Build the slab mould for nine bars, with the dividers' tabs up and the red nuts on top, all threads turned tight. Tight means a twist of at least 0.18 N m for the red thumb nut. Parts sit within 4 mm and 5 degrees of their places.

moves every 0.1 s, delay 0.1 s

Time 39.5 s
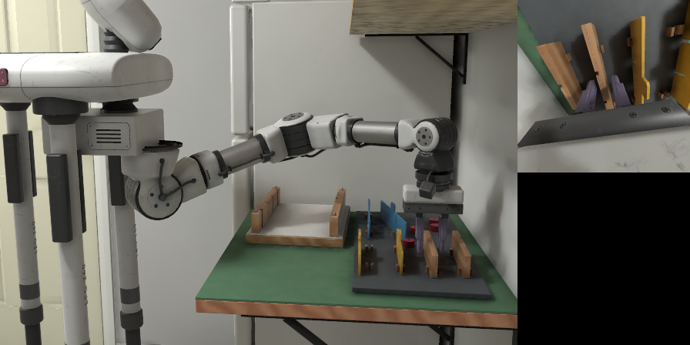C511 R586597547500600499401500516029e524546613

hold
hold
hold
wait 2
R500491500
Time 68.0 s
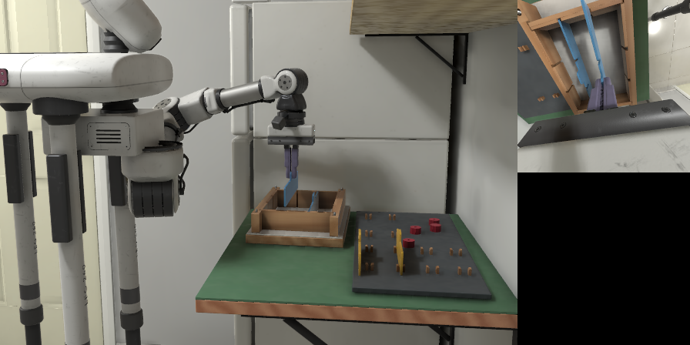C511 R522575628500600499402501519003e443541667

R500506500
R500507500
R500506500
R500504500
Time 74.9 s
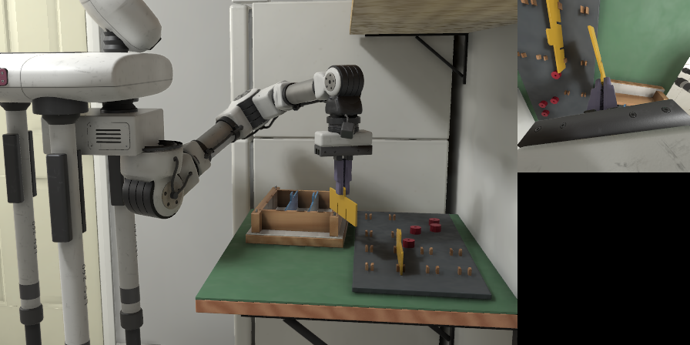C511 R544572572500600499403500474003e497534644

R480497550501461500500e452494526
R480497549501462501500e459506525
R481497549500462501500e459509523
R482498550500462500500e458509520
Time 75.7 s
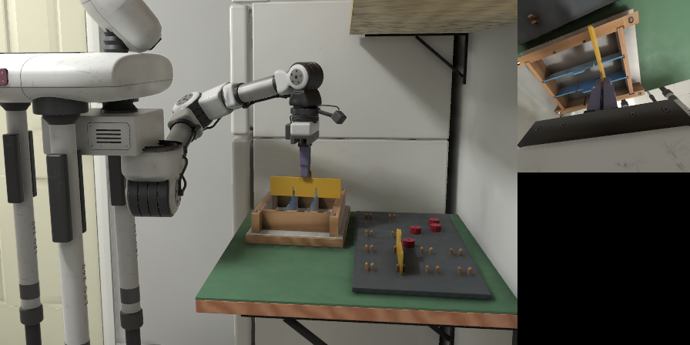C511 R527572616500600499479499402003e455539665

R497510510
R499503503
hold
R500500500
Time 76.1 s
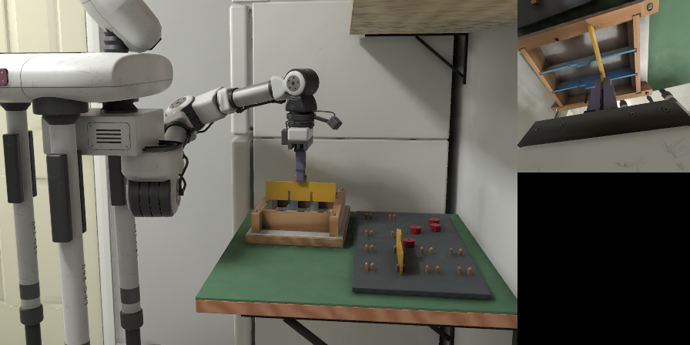C511 R526575618500600500480500402003e453540666

hold
R501502500
R501504500500499499500
R500505500
R499505500
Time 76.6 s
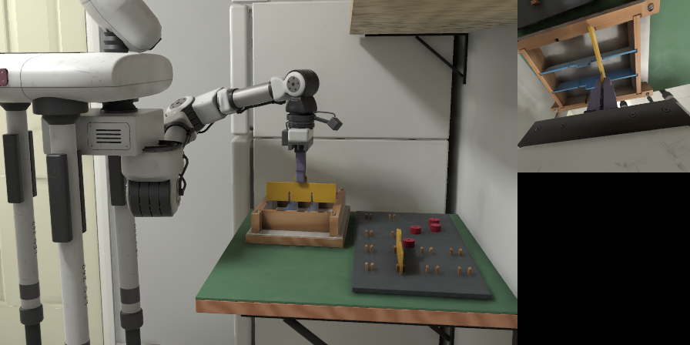C511 R527576618500600500481500402003e453541666

R500506500
R500506500
R500504500
hold
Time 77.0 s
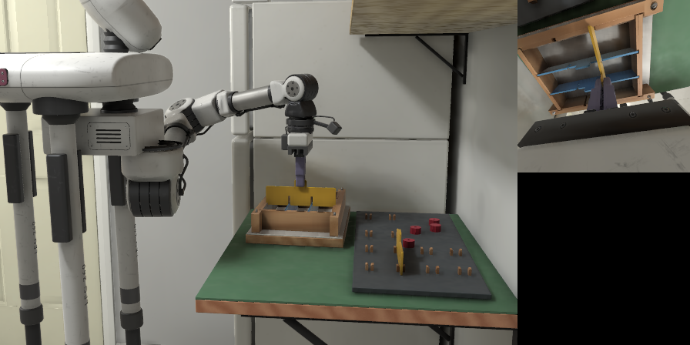C511 R527578618500600500481500402003e453542667

hold
R500507500
R500514500
R500519500
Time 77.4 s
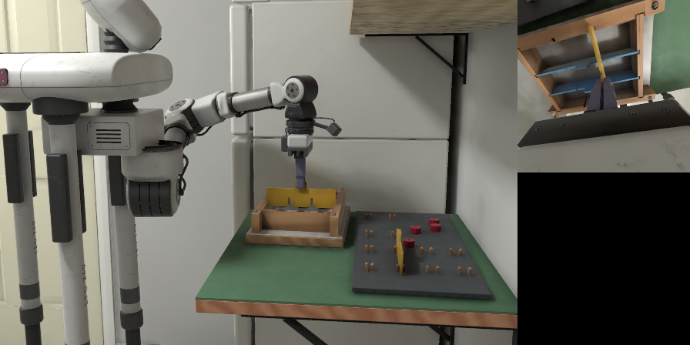C511 R527580618500600500481500402003e453542667

R500519500
R500515500
R500510500
hold
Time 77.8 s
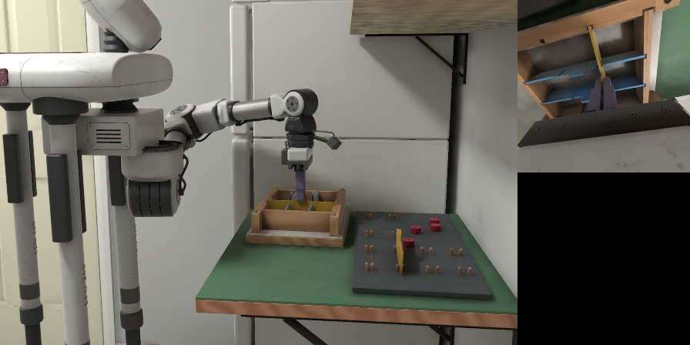C511 R527587618500600500481500402003e452546668

hold
R500501500500500500515
hold
hold
hold
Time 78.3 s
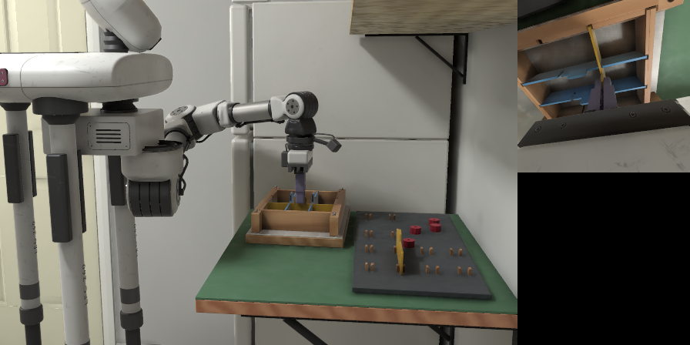C511 R527588618500600500481500402012e453546668

hold
hold
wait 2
R501487499
R503475496500501500504
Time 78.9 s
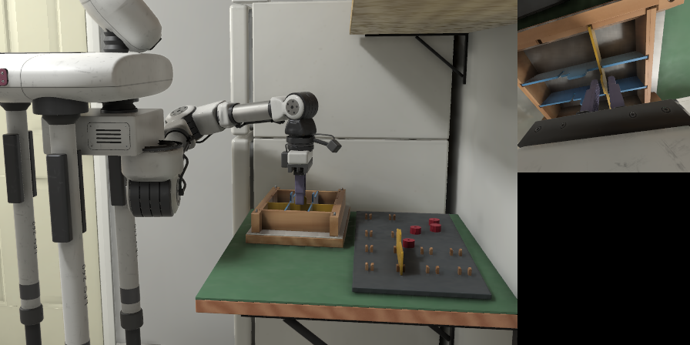C511 R527588618500600500481500402018e453545668

R512476483500506500500
R522484468500513500500
R530493457500523500500
R532499453500533500500
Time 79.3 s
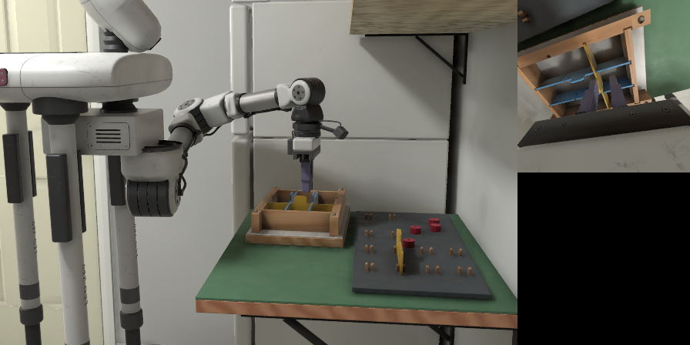C511 R532579611500600500472500404022e461541665

R533502452500537500500
R533503452500538500500
R533503451499538500500
R534503451499538500500
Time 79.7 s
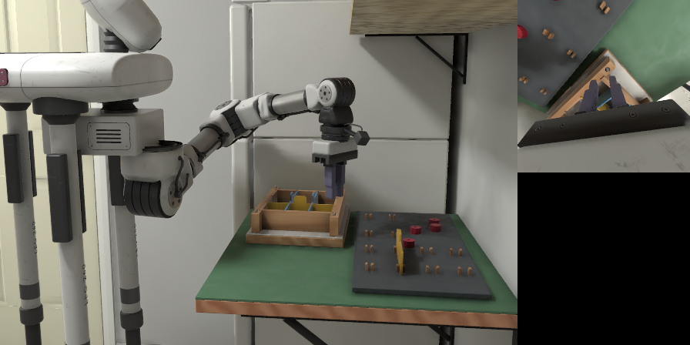C511 R547579588500600500422500437022e493543652

R534503452500538499500
R533504452500537499500
R533504452500536499500
R532505454500533500500
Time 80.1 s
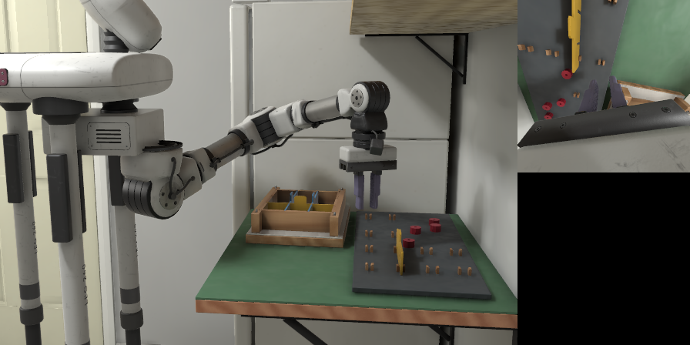C511 R562581566500600500401500489022e512546635

R526506462499522500500
R519508474499510499500
R510505488
R503502496
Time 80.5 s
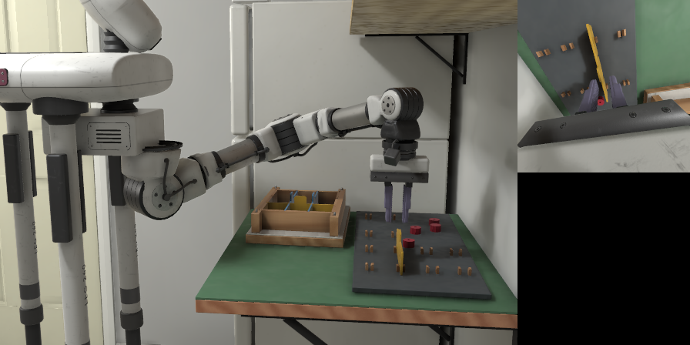C511 R571583552499600499401500516022e520548624

hold
R500500501500500500500
hold
hold
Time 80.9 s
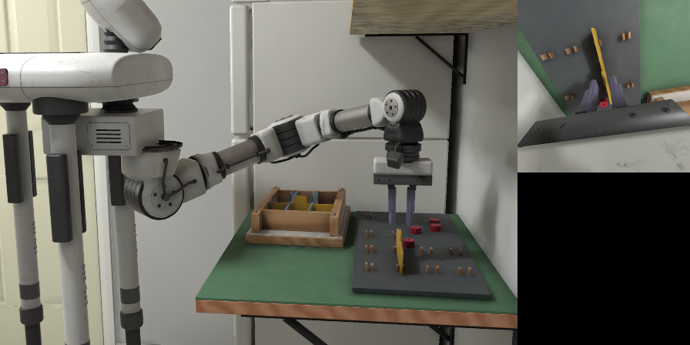C511 R572584551500600499401500516022e521548623

R500509500
R500518500
R500518500
R500513500
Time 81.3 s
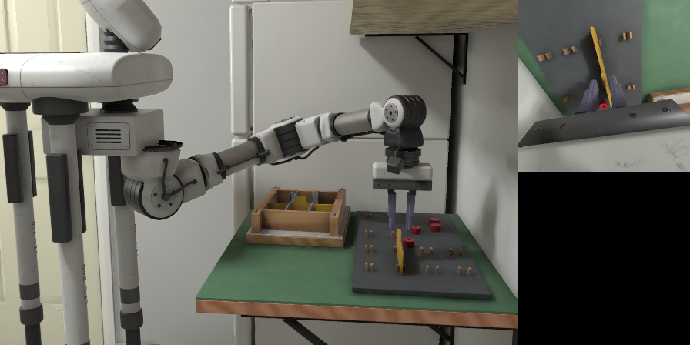C511 R572588552500600499401500516022e521551624

R500507500
hold
hold
R500500500500500500479
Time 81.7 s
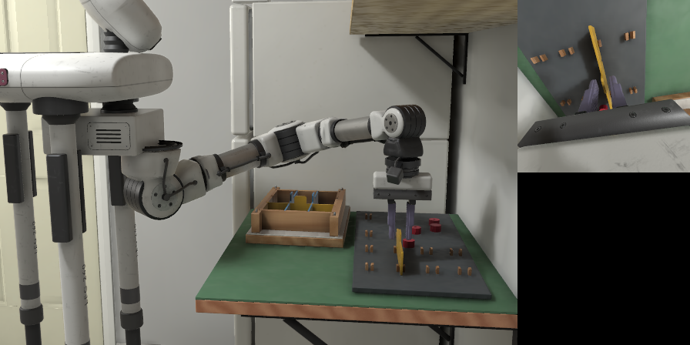C511 R572591552500600499401500516022e521552625

hold
hold
hold
hold
hold
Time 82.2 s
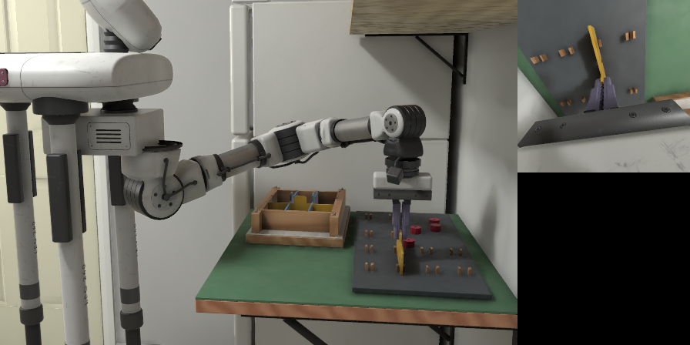C511 R572591552500600499401500516003e521552625

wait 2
R500491500
R500481501
R498470504
R495464511500498500500
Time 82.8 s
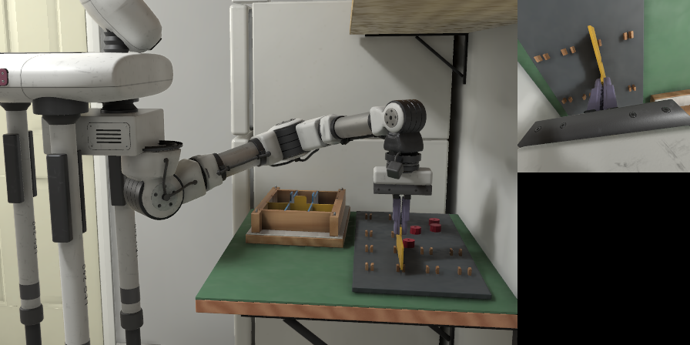C511 R572586552500600499401500516003e520548624

R487468525500492500500
R480478540500485500500
R476488550500477500500
R474493553500471501500
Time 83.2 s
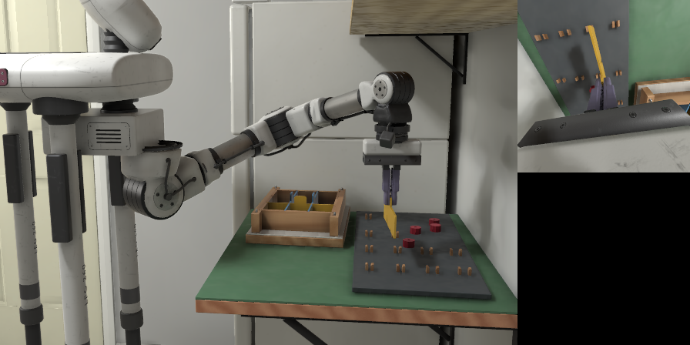C511 R567574562501600499400501505003e514543631

R473494554500467501500
R473495554500466500500
R473495554500466500500
R473495554500467501500
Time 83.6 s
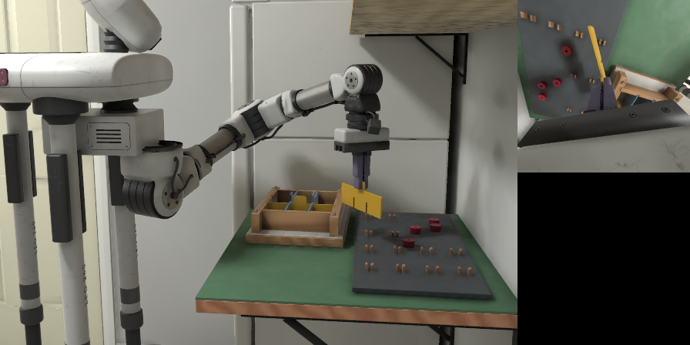C511 R554571588501600499412500453003e491540653

R473494554500467501500
R473494554501467501500
R473494554501467500500
R473496554500468500500
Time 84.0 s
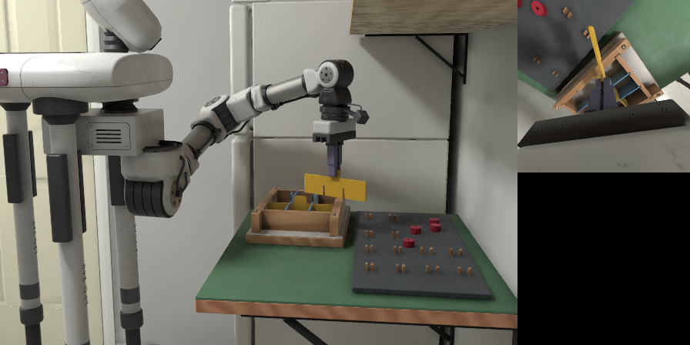C511 R542569612501600500445500416003e468539662

R474500552500472500500
R476505547500479501500
R483513533500488501500
R490519519
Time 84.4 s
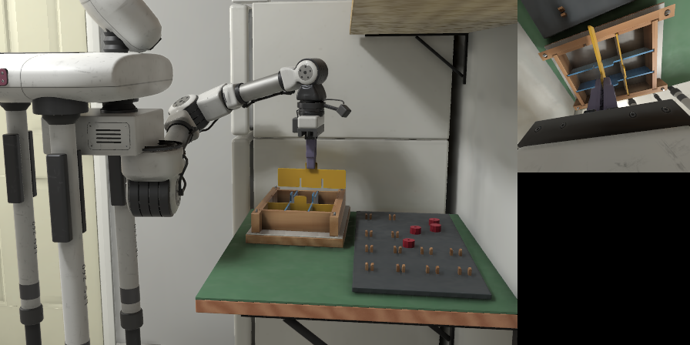C511 R532570633500600499480499402003e451541667

R496514508
hold
hold
R501500500
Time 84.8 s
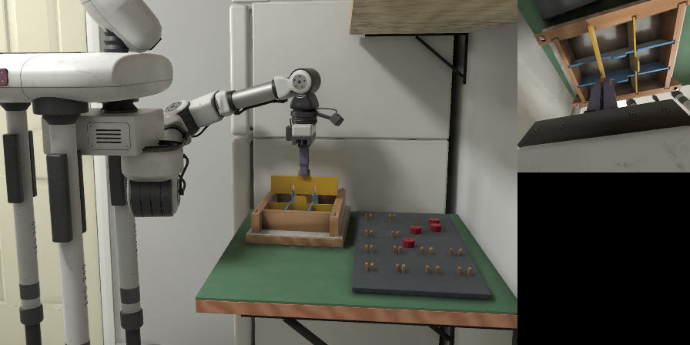C511 R530575636500600499481499402003e449543667

hold
hold
R500502499
R500504499
R500505500
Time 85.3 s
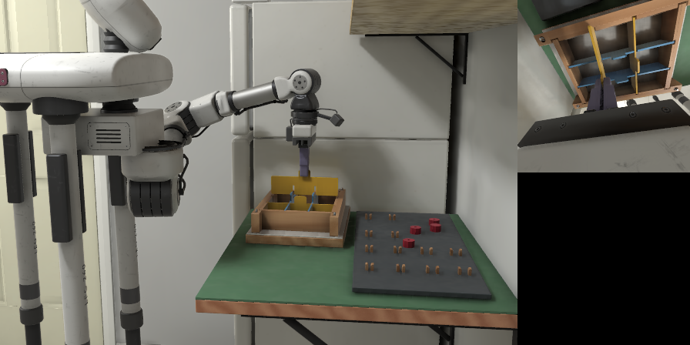C511 R530575636500600499481499402003e449544668

R500505501
R500506500
R500506500
R500504500
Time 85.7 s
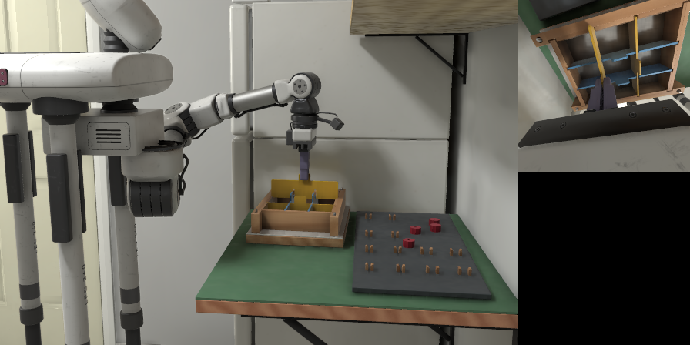C511 R530578636500600499481499402003e449544668

hold
hold
hold
R500507500
R500515500e496502501
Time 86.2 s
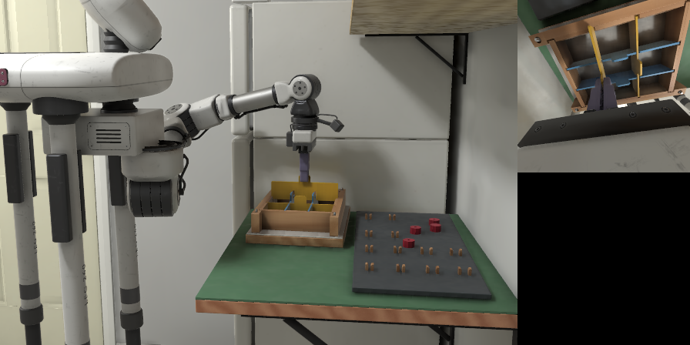C511 R530579636500600499481499402003e449545668

R500519500e492495499
R499519500e493496499
R499515500e497503501
R500509500
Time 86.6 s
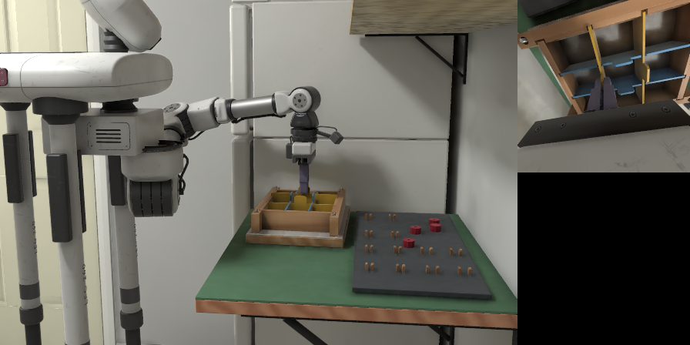C511 R530587636500600499481499402003e447544668

R501504500
hold
R500501500
hold
R500501500500500500515
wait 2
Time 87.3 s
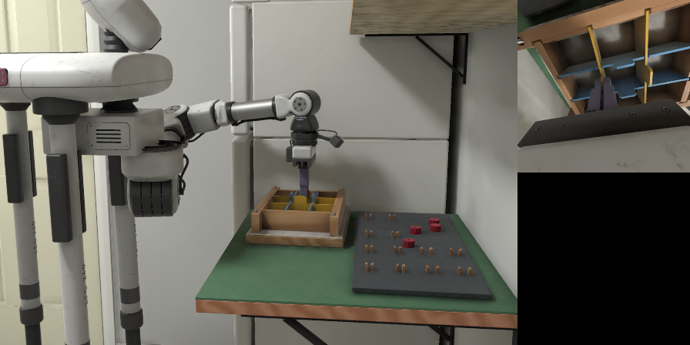C511 R530588636500600499481499402003e447546668

hold
hold
hold
hold
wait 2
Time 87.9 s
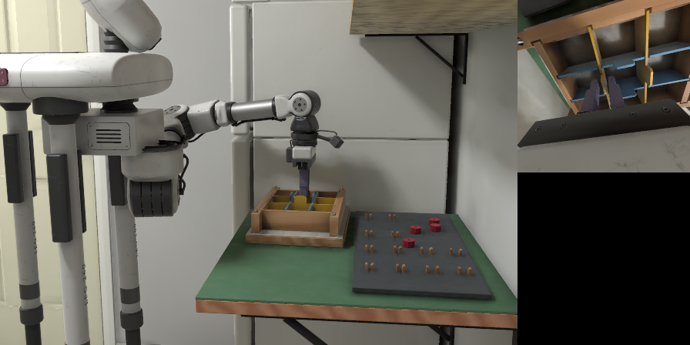C511 R530588636500600499481499402018e447546669

R500488499
R503476497500499500521
R513477486501496500500
R524486473500492500500
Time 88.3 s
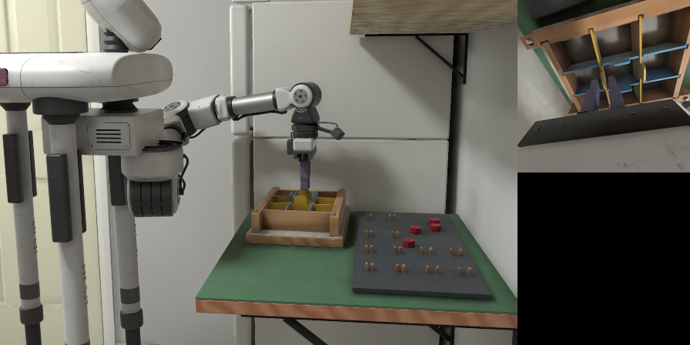C511 R533581634500600500484500401023e450541667

R534498463500484500500e542489490
R538507458500476500500e551499489
R540511456500473500500e552498485
R540512455500473499500e550496481
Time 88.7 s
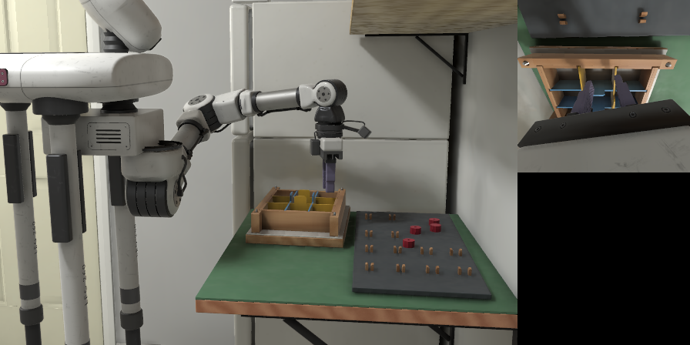C511 R546582619500600499510499400039e465539663

R540512455500472499500e552504479
R540513456500472499500e551506476
R540513456500472500500e547501471
R540512456500473499500e547505468
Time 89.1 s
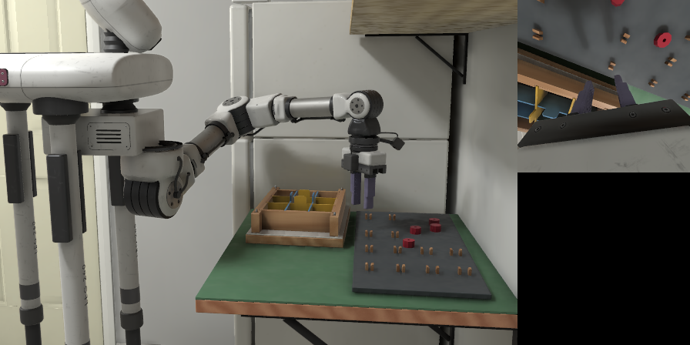C511 R566588597500600499554500416039e493539650

R539513457500475499500e546514468
R537515460500478499500e541514467
R529516468500486499500
R519515479500494499500
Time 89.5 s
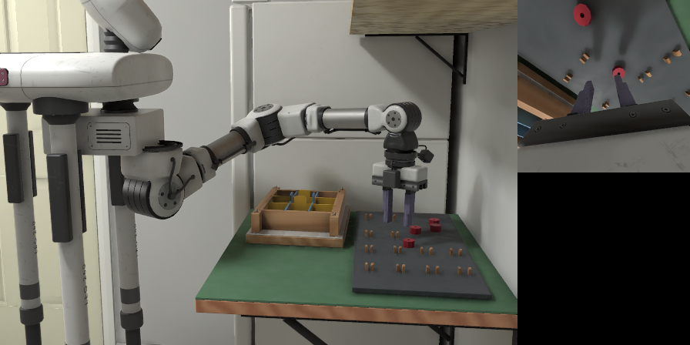C511 R580593581500600500576500435039e507543639

R509509491500498500500
R503503498
hold
hold
R500508501500499499500
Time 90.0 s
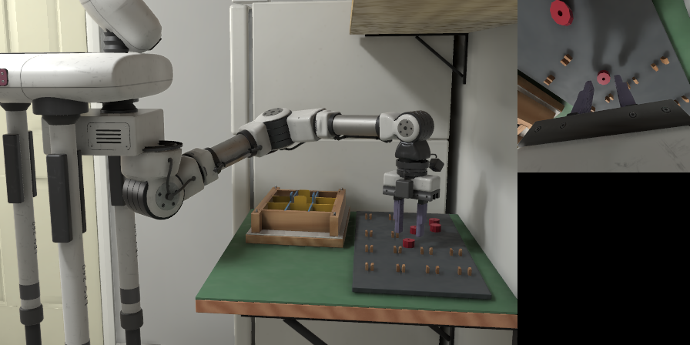C511 R583596577500600500578500438039e513545634

R500515500
R500515500
R500511500
R500506500
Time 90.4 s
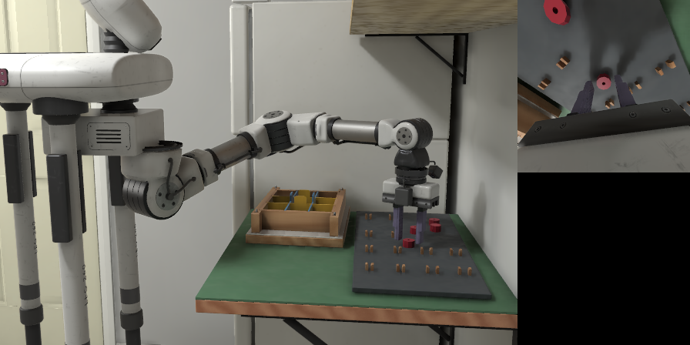C511 R583601577500600500579499438039e513548635

hold
hold
R500500500500500500462
hold
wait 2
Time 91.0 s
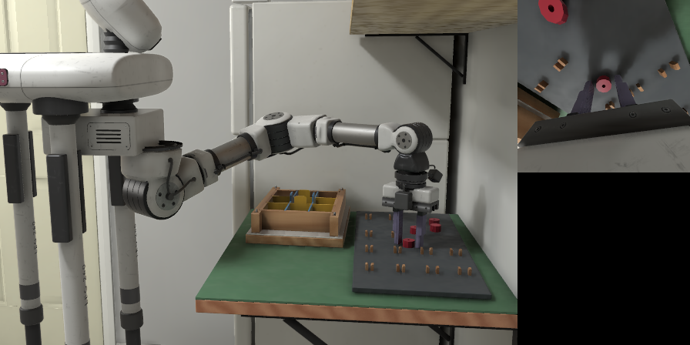C511 R583602577501600500579499438039e513548635

hold
hold
hold
hold
R500489500
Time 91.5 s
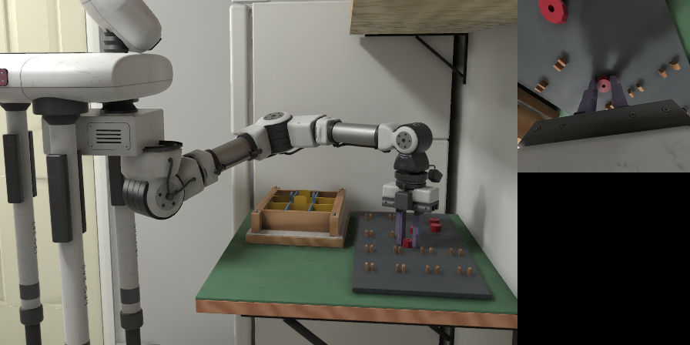C511 R583602577501600500579499438024e513548635

R498478501500499500500
R487473504500494500500
R475475508500487500500
R465478512499477500500
